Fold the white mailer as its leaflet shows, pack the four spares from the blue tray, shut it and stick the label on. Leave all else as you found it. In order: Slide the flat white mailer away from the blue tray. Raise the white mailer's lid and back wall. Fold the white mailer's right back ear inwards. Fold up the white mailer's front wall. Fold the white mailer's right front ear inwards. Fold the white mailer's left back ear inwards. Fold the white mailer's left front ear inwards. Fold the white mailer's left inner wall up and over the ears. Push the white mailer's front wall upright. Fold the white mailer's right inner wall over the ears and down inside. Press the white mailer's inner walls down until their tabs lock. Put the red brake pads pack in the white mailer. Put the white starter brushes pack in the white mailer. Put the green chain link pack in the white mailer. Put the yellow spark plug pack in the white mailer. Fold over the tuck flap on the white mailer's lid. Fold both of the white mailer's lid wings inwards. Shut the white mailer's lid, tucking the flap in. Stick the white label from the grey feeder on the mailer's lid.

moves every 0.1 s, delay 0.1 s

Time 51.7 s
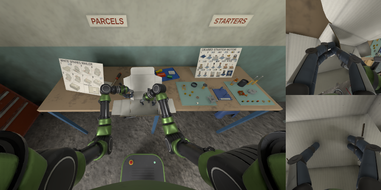C553 R505683364501599510600499503072t500455645i512544647m488544646e540654279 L466666378546585526583449522000t500503644i512496646m488496646e434655279 E500553

Rm500496502 L470505460504499497500t500495498i500505498m500505498
L470512447505499497500t500497499i500503499m500503499
L467514445506499497500t500501500i500501500m500501500
L464515446506499496500
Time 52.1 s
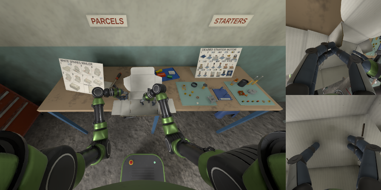C553 R505683364501599510600498503072t500455645i512544647m488544646e540654279 L457667368547583529582446521000t500503645i512496646m488496646e433658268 E500553

L462517448505499496500t500501500i500501500m500501500
L463519448505500496500
L470522447505500496500t500499500i500501499m500501499
L480525444505499496500
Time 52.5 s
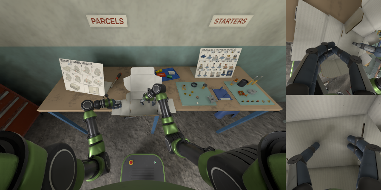C553 R505683364501599510600498503072t500455645i512544647m488544646e540654279 L445672351551579535579441518000t500504645i512496647m488496647e435661252 E500553

L490528442505499496500
L498530441505499497500
L513525452505500497500
L534516471
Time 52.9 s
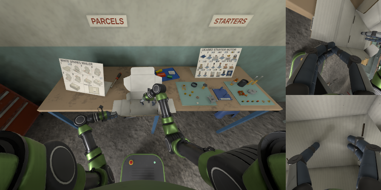C553 R505683364501599510600498503072t500455645i512544647m488544647e540654279 L440681333554574541576436515000t500504645i512496646m488495646e444661236 E500553

Rt500500501m500495501 L540502496
Rt500500501 L529487521500500500500
Rt500501500 L515479538
Rt500501500 L507477544
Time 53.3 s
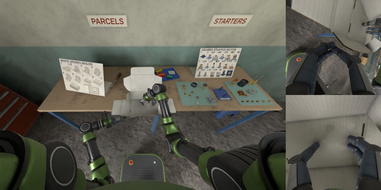C553 R505683364501599511600499503072t500454646i512544647m488544646e540654279 L449683328555572543575435513000t500504645i512496646m488495646e448659227 E500553

R501511499500500501500 L511479542
L519481539
Rm500495502 L528482533498500502500t500495498i500505498m500504498
L536485525494502505500t500491496i500508497m500508497
